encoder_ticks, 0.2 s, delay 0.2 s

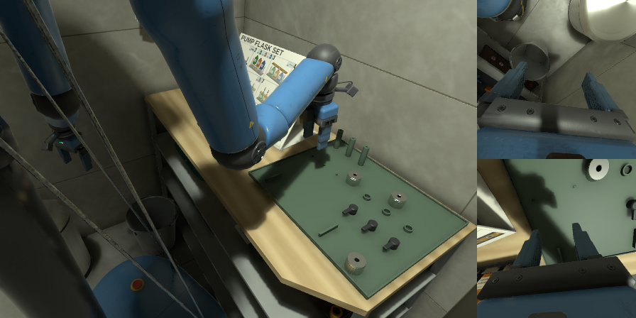R joints -3 15 93 -3 -101 -155, 547 -205 845, 12 -4 -99, -40 -92 -1, 53. L joints 78 -3 71 0 -68 -60, 144 510 607, 0 0 -100, -30 95 0, 94. Torso joints 682. Base. Camera -111 -480 1290, 61 51 -61, 66 -75 2
2018,2214,3109,2015,896,287,53,2934,2017,2855,2048,1271,1360,94,682,0,0,2048

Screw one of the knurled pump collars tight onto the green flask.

2148,2315,2872,2038,978,298,53,2933,2017,2855,2048,1271,1360,94,682,0,0,2048
